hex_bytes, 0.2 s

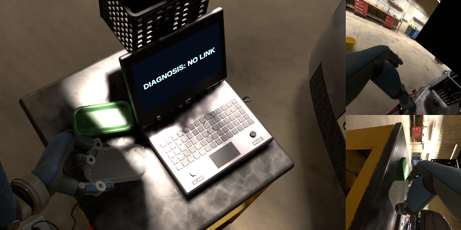R -99 1015 356, 79 60 14, -18 0 98, 50, tips 27 24 198, 27 127 200, 11 72 101, -19 68 90. L -530 721 641, 85 51 9, 14 -6 -99, 154, tips 26 17 196, 37 -167 199, 7 -168 200, -22 -169 194. Camera 1988, 7 89 45, 100 -8 0

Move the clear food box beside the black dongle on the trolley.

800800800800800800A628007D68017FE82B801800800800800800800800800800800800800000800800800800800800800800800800800800
